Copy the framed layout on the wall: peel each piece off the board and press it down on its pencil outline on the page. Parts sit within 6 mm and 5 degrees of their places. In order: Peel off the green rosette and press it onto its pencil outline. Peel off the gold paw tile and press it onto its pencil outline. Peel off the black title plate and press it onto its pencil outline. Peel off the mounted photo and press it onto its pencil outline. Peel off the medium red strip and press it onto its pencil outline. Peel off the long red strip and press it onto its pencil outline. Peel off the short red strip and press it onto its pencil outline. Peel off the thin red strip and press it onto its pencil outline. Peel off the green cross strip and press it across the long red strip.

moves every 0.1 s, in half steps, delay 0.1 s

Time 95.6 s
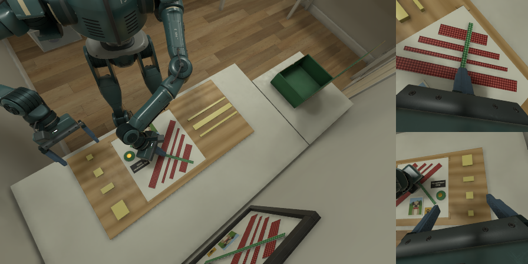C568 R421663287542581458430500429110e327620333 L493694294556582488478501402000e502635362

hold
L500496500
L500484502500500500540
L510462510500504500540
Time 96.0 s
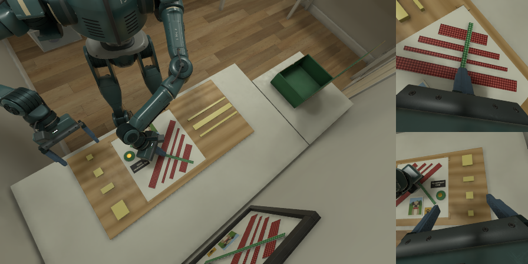C568 R421663287542581459430500429110e327620333 L493694294555582488478500402000e502635362

L519450525500510500540
L536442544498518500540
L549442560498526500540
L559442571500530498540
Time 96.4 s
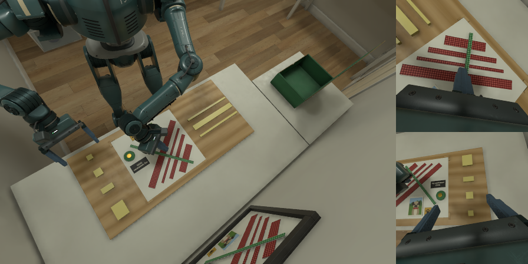C568 R421663286542581459430500429110e327620333 L497685299554582484471500404000e514631365

L559448575500530498540
L561452579500532498540
L561458579500532498540
L561460579500532498540
